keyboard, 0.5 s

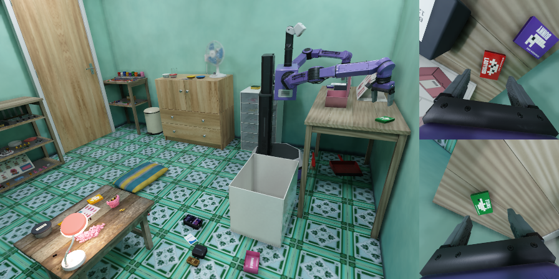R 964 413 1317, 24 97 11, -36 -2 93, 79. L 1204 448 2160, 14 99 0, 1 0 100, 80. Base. Camera 950, -3 40 91, 100 7 0

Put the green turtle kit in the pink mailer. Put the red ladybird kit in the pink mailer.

R> d6 f20 s4 q1 l1
